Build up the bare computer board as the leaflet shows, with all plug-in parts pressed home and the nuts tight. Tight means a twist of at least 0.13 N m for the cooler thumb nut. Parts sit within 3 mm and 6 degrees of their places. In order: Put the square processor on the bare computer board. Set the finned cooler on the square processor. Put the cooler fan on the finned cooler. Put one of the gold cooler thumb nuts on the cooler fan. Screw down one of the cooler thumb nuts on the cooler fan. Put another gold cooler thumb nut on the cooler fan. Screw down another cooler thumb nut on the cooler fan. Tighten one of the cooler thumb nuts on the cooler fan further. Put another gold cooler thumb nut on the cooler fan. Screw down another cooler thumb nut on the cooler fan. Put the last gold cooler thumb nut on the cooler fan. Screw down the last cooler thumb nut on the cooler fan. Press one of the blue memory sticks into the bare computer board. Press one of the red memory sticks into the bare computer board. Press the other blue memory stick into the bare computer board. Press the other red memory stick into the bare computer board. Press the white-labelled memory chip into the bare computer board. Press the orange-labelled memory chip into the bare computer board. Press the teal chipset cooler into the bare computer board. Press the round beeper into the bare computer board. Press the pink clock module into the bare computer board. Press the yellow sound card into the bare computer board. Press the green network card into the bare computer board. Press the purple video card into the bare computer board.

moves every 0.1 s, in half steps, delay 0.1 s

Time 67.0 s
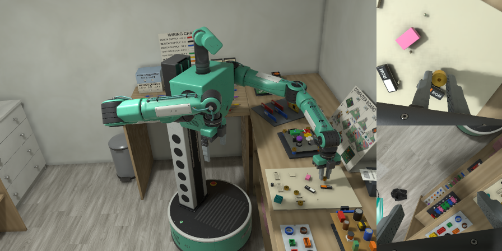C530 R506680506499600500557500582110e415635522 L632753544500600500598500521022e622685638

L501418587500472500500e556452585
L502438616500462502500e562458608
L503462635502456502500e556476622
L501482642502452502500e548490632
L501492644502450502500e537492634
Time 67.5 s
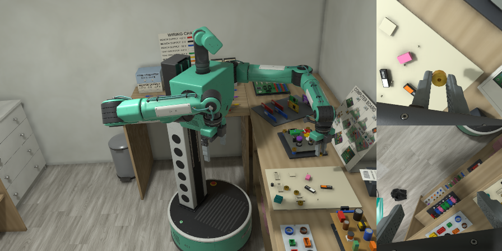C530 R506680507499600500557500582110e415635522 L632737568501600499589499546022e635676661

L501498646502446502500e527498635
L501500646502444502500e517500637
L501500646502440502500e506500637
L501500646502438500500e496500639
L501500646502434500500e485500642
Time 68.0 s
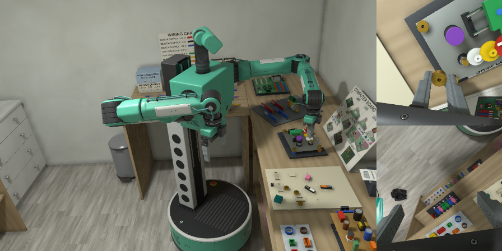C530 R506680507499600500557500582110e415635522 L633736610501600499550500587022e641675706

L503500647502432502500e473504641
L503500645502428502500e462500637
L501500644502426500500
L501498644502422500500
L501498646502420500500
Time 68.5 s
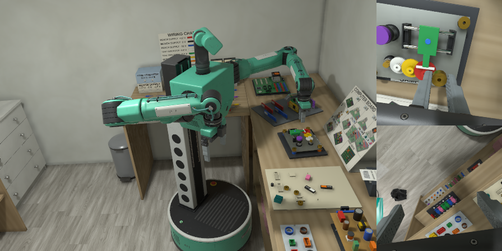C530 R506680507499600500557500582110e415635522 L634736644501600500494500600022e633675737

L501500646502418500500
L501500644500416500500e399504622
L501500642500416500500
L502500640502416500500
L502498640502414500500
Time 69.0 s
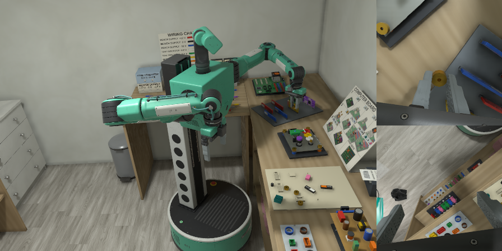C530 R506680507499600500557500582110e415635522 L634736687500600500421500561022e601678777

L501498642502414500500
L501498642500416500500e375508561
L502498640500418500500e382514548
L502498640502418500500e392514536
L502498640502420500500e400508527
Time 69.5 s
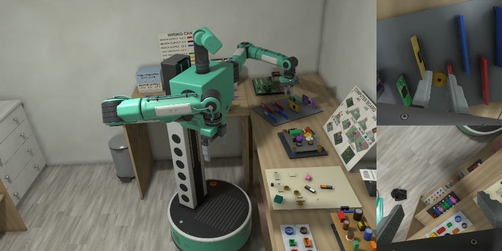C530 R506680507499600500557500582110e415634522 L635736725500600499401500486022e568680793

L502498640502424498500e414504517
L502498640502426498500e423502513
L501498642502428500500e434504509
L503498643502432500500e448500505
L504498641502434498500e463502502
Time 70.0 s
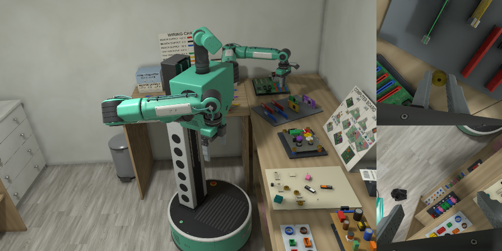C530 R506680507499600500557500582110e416635522 L635736760499600499430499429022e550681796

L502498640502438498500e471500501
L502498640502440500500e482498501
L503498643502444500500e498504500
L504498627502452498500e508512499
L504498602502464498500e515542497
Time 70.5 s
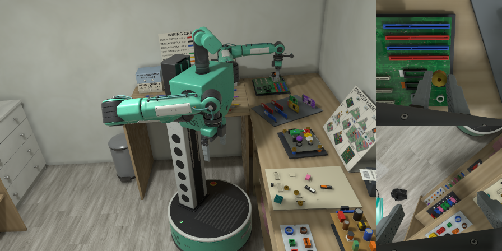C530 R506680507499600500557500582110e416634522 L636736802500600499486499401022e544683797

L504498584502470500500e519562493
L505496578502472500500e530552493
L506498594504468501500e538530492
L505500612504464501500
L503504608502466500500
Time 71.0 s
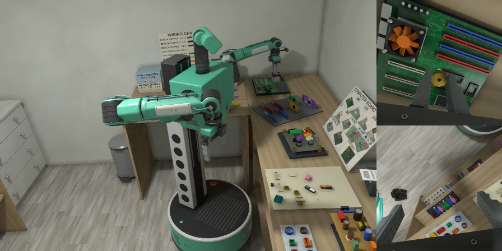C530 R507680507499600500557500582110e416635522 L636736824500600499514499401022e549693795

L502508590502472498500
L504510560504482499500
L504510535504490499500
L505506515502496498500
L501500504
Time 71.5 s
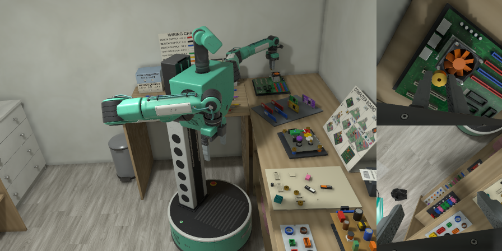C530 R507680507499600500557500582110e416634522 L637740846500600500538500407022e560691794

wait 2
L498496498500500500500
hold
L500498500
L502502500
L502506500
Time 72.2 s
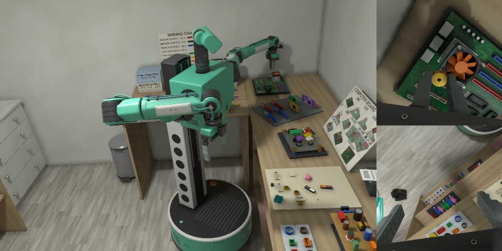C530 R507680507499600500557500582110e416634522 L637740846500600500538500407022e561691794

L500506500
L498508500
L498514498
L498514500
L496512499498500500500
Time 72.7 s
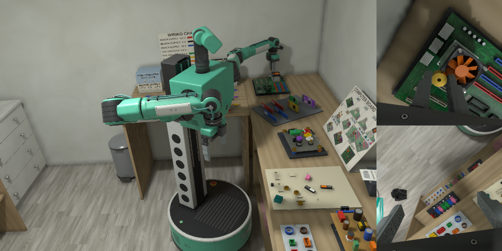C530 R506680507499600500557500582110e416634522 L638743846500600500538500407022e561691794

hold
hold
L498506498
L498502498498500500500
L498500498
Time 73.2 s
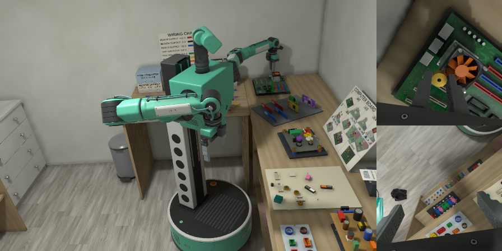C530 R506680507499600500557500582110e416634522 L638743846500600500538500407022e561692794

L499500496
hold
L498500498
L498502500
L498506502
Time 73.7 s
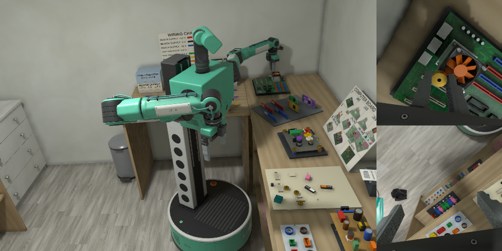C530 R506680507499600500557500582110e416634522 L638743845501600499538499407022e560692794

hold
L498500502
hold
hold
L500498502500548500500
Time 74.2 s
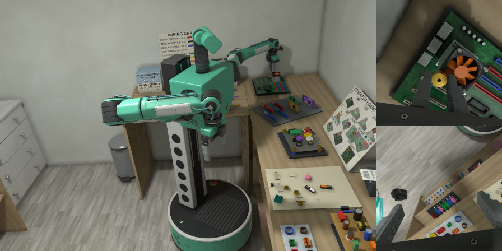C530 R506680507499600500557500582110e416634522 L638744845501600499538499407022e561692794

L498498502502596500500
L498498502502614498500
L498498502500616498500
L497498504500616500500
L497498504502614500500
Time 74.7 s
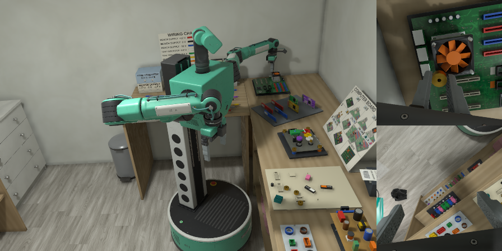C530 R506680507499600500557500582110e416634522 L638744845501600499452499412022e560690794

L499498504502614498500
L499498504502616500500e502498500
L499498504502616498500
L499498504502616498500
L499498504502614498500
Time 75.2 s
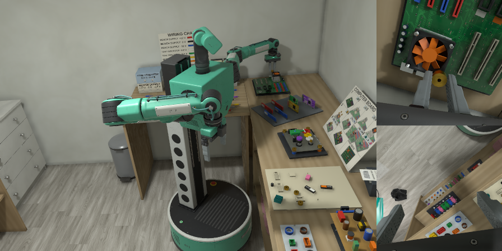C530 R506680507499600500557500582110e416635522 L638744845501600499400501500022e560689794

L499498504502614498500
L499498504502616500500
L499498504502616500500
L499498504500616498500
L499498504502616498500
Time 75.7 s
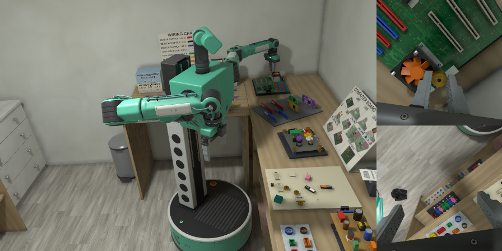C530 R506680507499600500557500582110e416635522 L638744845501600499462502592021e560687795

L499498504502614498500
L499498504502614498500e500502500
L500498502502616498500
L500498502502608498500
L500498502502568498500
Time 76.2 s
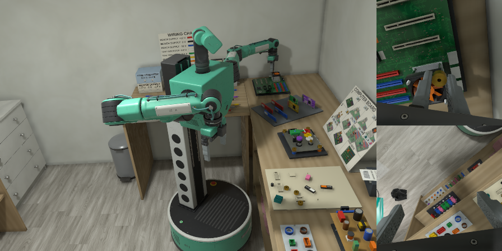C530 R506680507499600500557500582110e416634522 L638744845501600499561501579021e560686795

hold
hold
hold
L500498502502454500510
L500498502500406500508
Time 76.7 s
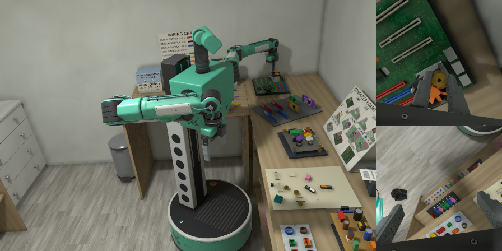C530 R506680507499600500557500582110e416634522 L638744846501600499559500581031e560686795

L500498502500386500500
L498496500500384500500
L498496500500384500500e496512497
L498496500500386500500
L498498500500386500500
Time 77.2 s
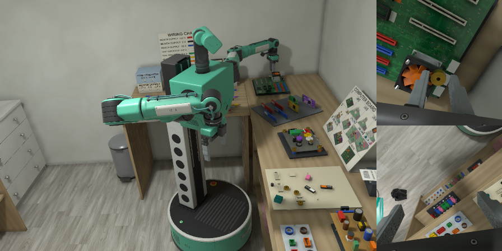C530 R507680507499600500557500582110e416635522 L638744846501600499458501591029e560688794

L498498500500384500500
L496498499500384500500
L496496499500386500500
L498496500500386500500
L498498500500384500500
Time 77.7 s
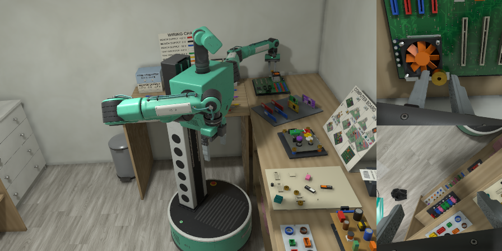C530 R507680507499600500557500582110e416634522 L638744846500600499401501517029e560688794

L498498498500384500500
L498498500500386500500
L498496500500386498500e500512500
L498496500500384498500
L498498500500384500500
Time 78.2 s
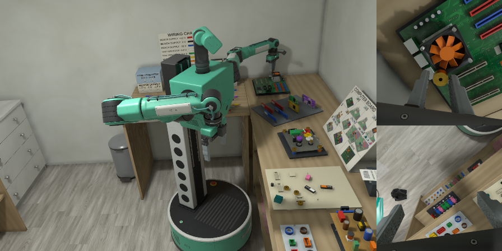C530 R507680507499600500557500582110e416635522 L638744846501600499448500415029e560690794

L498498500500386500500
L498498498500386500500
L498498500500392500500
L498498500500432500500
hold
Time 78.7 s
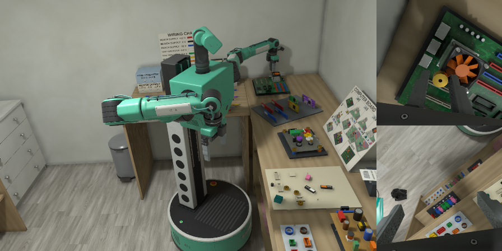C530 R507680507499600500557500582110e416635522 L638744846500600499537499407029e561691794

hold
L498496500500500498500
hold
L498498500500500500500
hold
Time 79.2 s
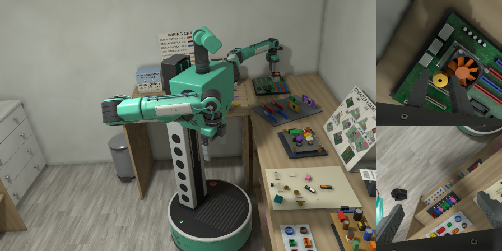C530 R506680507499600500557500582110e416635522 L638744846501600499538499408029e561692794

L498498500500508500489
L498496500500548500500
L496498501500592500500
L496498501500612500496
L496498501502616500500
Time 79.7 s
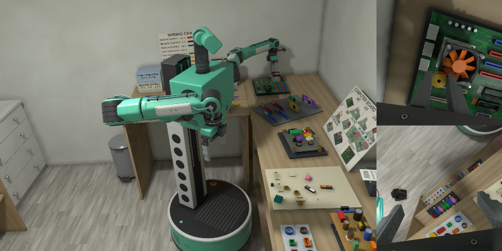C530 R507680507499600500557500582110e416635522 L638744845501600499494499400021e561691794

L495498503502618500500
L495498503500618500500e500498500
L495498505500618498500
L497498506502618498500
L497498506502618498500
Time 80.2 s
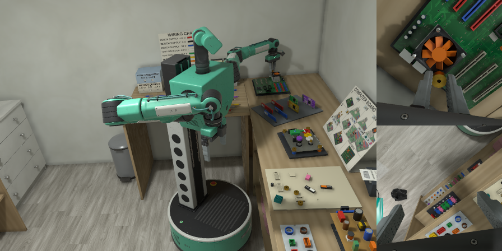C530 R507680507499600500557500582110e416635522 L638744845501600498409500459020e560690794

L499498506502618498500
L499498506502616498500
L499498506504616499500
L501498506504618499500
L501498506502618498500
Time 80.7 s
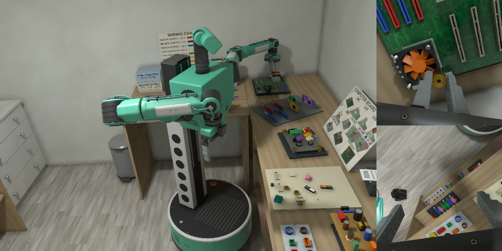C530 R506680507499600500557500582110e416635522 L637744845501600499421501561020e560688795

L501498506502618498500
L501498504502618498500e500502500
L501498504502618498500
L501498504500618498500
L502498502500618498500
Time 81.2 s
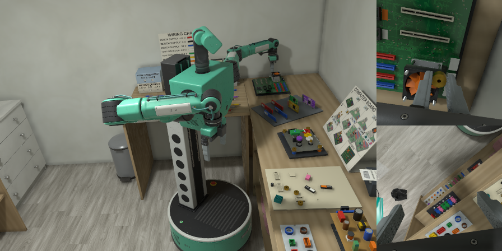C530 R506680507499600500557500582110e416634522 L637744846500600499518501598020e560687795

L502498502502610498500
L502498500502570498500
hold
L502498500500504498500
hold
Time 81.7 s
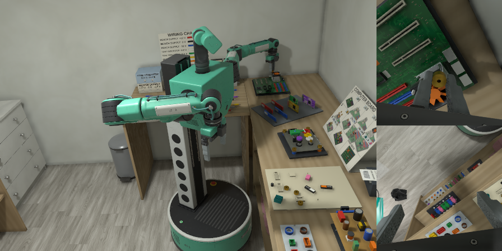C530 R506680507499600500557500582110e416634522 L637744846500600499573500569020e560686795

hold
L502498500500452498510
L502498500500404498500
L500498500500384500500
L498496500500384500500e502508500
L498496500500384500500
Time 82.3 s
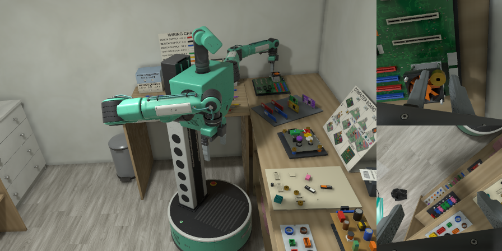C530 R507680507499600500557501582110e416634522 L638744846500600499514501599030e560686795

L498498500500384498500
L498498500500384500500
L496498499498382500500
L498496500498382500500
L498496500500384500500
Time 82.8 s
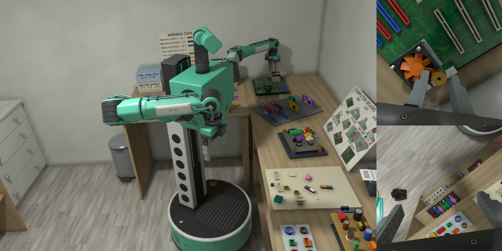C530 R507680507499600500557500582110e416635522 L638744846501600499418501558030e560687795

L498498498500384500500e498512498
L498498498500384500500
L498498500500384500500
L498498500500384500500
L498498500500384500500
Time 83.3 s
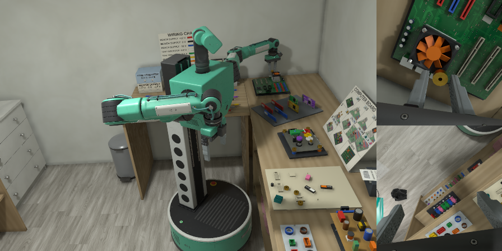C530 R507680507499600500557500582110e416634522 L638744846500600499411500455030e561689794

L498496500500384500500
L498496500500384500500
L498498500500384498500
L498498500500384498500
L498498500500392500500e502512498
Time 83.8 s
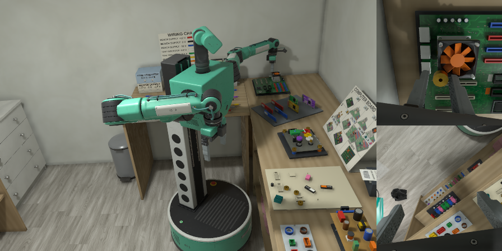C530 R507680507499600500557500582110e416634522 L638744846501600499487499401030e561690794

L498498500500432500500
L498498498500474500500
hold
hold
hold
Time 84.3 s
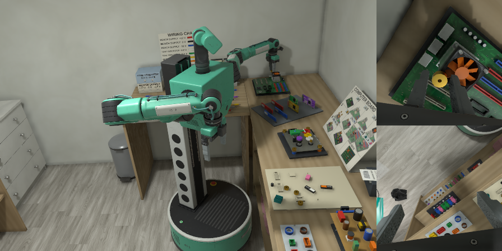C530 R507680507499600500557500582110e416635522 L638744846501600499539499408030e561692794

hold
hold
L496496497
hold
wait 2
L498498500500548500488
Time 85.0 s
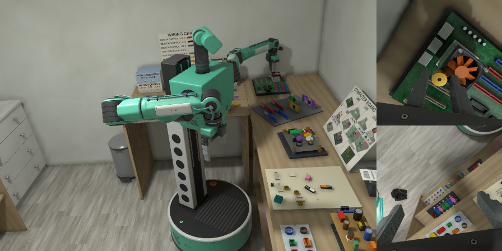C530 R507680507499600500557500582110e416635522 L637744846501600499539499408030e560692794

L498498500500596500500
L498498500500616500500
L498498500500616500494
L498498500500616500500
L498498500500616500500
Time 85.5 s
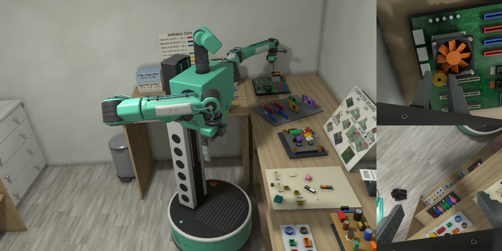C530 R507680507499600500557500582110e416635522 L638744845500600499444500417021e560690794

L498498500500616498500
L498498500500616498500
L498498500500616500500
L498498500502618500500e500500500
L498498500502618500500
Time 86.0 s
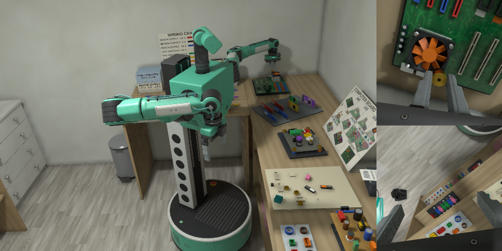C530 R506680507499600500557500582110e416635522 L638744845501600499400501501021e560688795

L498498500500616500500
L498498500500616500500
L498498500500616500500
L498498500500616500500
L498498500500616498500
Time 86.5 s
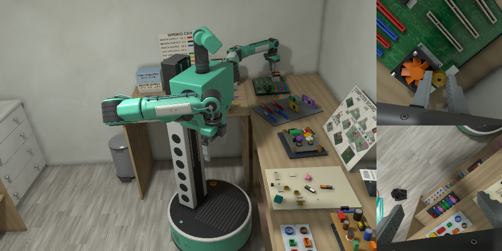C530 R507680507499600500557500582110e416635522 L638744845501600499464501593021e560687795

L498498500500616498500
L498498500500616500500
L498498500502616500500
L498498500502608500500e500504500
L498498500500568500500
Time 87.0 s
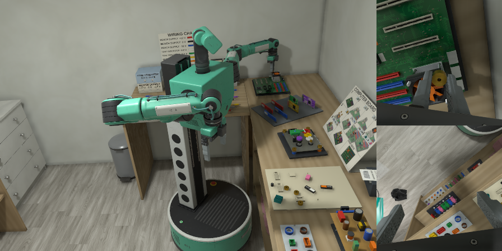C530 R507680507499600500557500582110e416635522 L638744845501600499557500582021e560686795

L498498500500526498500
hold
L498498500500500500500
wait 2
L498498500500452500510
L498498500500404500508
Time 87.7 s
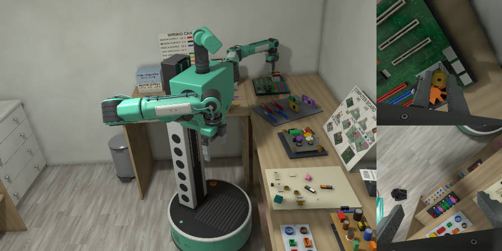C530 R507680507499600500557500582110e416635522 L638744845501600499569500572021e560686795

L498498500500384500500
L498498500500384500500
L498498500498384500500
L498498498498384500500
L498498498500384500500
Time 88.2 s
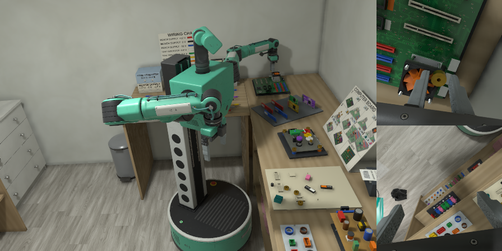C530 R507680507499600500557500582110e416635522 L637744846501600499470501596029e560687795

L498498500500384500500e498510498
L496496499500384500500
L496498499500384500500
L498498500500384500500
L498498500498384500500
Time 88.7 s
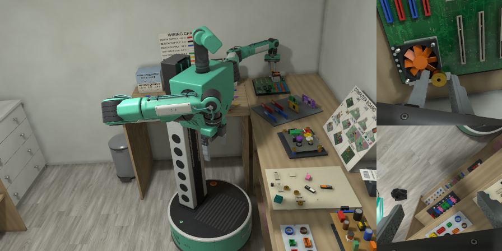C530 R507680507499600500557500582110e416634522 L637745846501600500402501519029e560688795

L498496500498384500500
L498496500500384500500
L498498500500384500500
L498498500500384500500e500512498
L498498500500384500500
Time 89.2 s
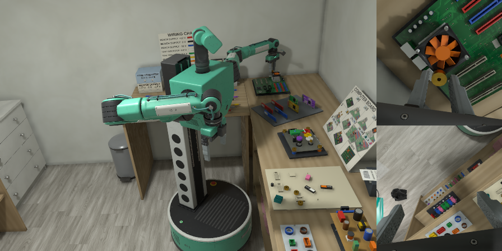C530 R507680507499600500557500582110e416634522 L637745846500600499438499422029e560690794

L498498498500384500500
L498498500500384500500
L498496500500392500500
L498496500500432500500
L498498500500474500500
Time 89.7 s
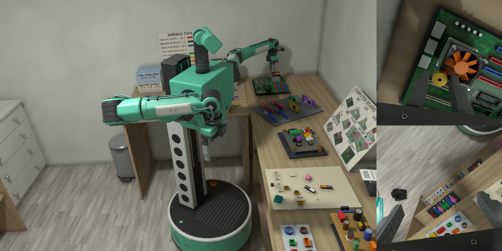C530 R507680507499600500557500582110e416634522 L637744845501600499534499406029e560692794

hold
hold
L498498498500550498489
L498498498500598498500
L496498499502616500494
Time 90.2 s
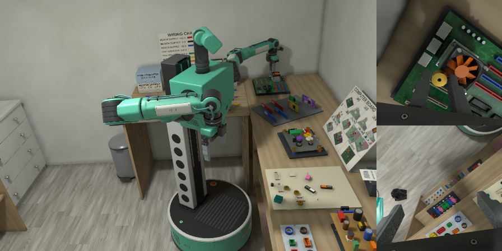C530 R507680507499600500557500582110e416634522 L638745845501600499515499401022e560691794

L496498499502616500500
L498498500500616500500
L498498500500616500500e498500498
L498498500500616500500
L498498500500616500500
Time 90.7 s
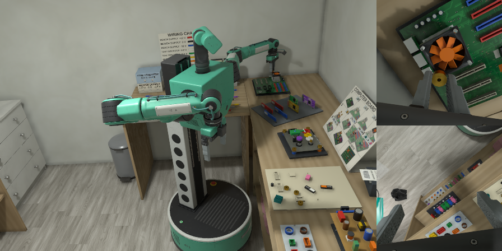C530 R507680507499600500557500582110e416634522 L638745845501600499420500440022e560690794

L498498500502616500500
L498498500502616498500
L498498500500616500500
L498498500500616500500
L498498500500616500500
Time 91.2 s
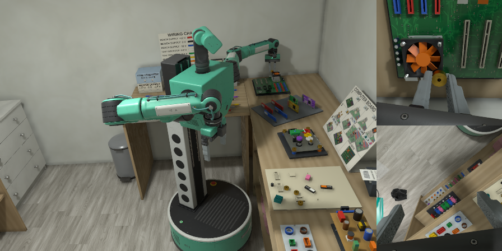C530 R506680507499600500557500582110e416634522 L638745845501600499410501543022e560687795

L498498500500616500500
L498498500500618500500
L498498500500618500500e496502497
L498498500500616500500
L498498500500616498500
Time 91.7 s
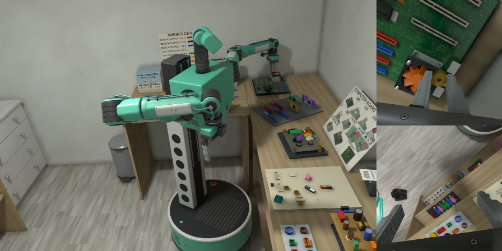C530 R507680507499600500557500582110e416635522 L638745845501600499497501600022e560687795

L498498500500616498500
L498498500502608500500
L498498500502568500500
hold
L498498500500504498500
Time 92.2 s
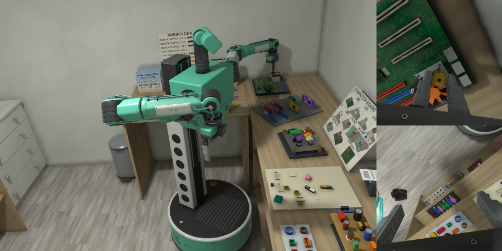C530 R507680507499600500557500582110e416634522 L638745845501600499572500569022e560686795

hold
hold
L498498500500452500510
L498498500500404500508
L498498500500384500500
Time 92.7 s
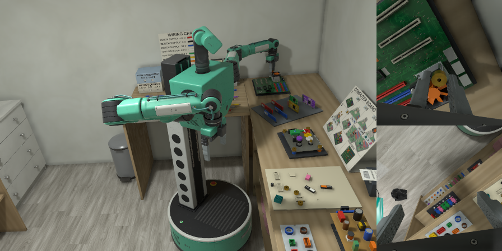C530 R507680507499600500557500582110e416634522 L638745845501600499563500578031e560686795

L496496499500384500500e498510500
L498496500500384500500
L498498500500384500500
L498498500500384500500
L498498498500384500500
